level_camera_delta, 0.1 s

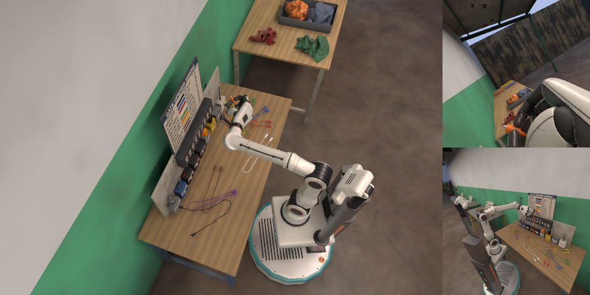R -8 1279 1024, -40 36 84, 86 -17 48, 0, tips 26 51 155, 26 80 156, 9 64 89, -14 61 79, -31 60 72. Base. Camera 1819, -5 87 50, 100 5 0

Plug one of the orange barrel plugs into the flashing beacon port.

R455549478500477489500t501510495i501491495m500500500r499500500l501499501 B500500500
